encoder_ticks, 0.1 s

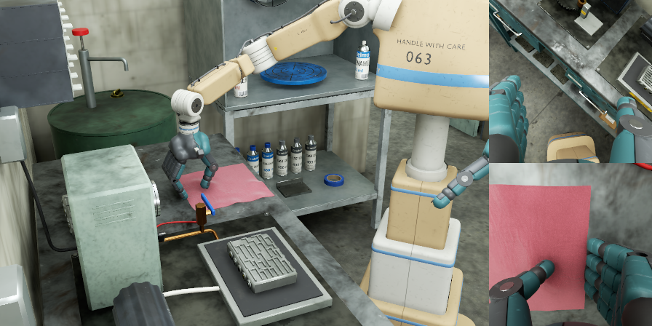R joints -4 62 76 63 -78 30, 342 -662 29, 1 -1 -100, 72 -70 1, 54, tips 0 -42 180, 43 38 184, 14 38 184, -14 38 184, -43 38 184. L joints 27 11 114 20 -103 108, 595 176 248, 53 -21 -82, -6 -98 21, 156, tips 0 97 180, 43 -93 183, 14 -93 183, -14 -93 183, -43 -93 183. Torso joints 677. Camera 1656 127 837, -82 -38 -44, -41 91 -2
1998,2753,2914,2768,1157,2395,54,0,-42,180,43,38,184,14,38,184,-14,38,184,-43,38,184,2353,2169,3342,2279,872,3274,156,0,97,180,43,-93,183,14,-93,183,-14,-93,183,-43,-93,183,677

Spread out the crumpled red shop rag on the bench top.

2000,2749,2912,2764,1158,2393,54,0,-42,180,43,38,184,14,38,184,-14,38,184,-43,38,184,2353,2169,3342,2279,872,3274,156,0,97,180,43,-93,183,14,-93,183,-14,-93,183,-43,-93,183,677
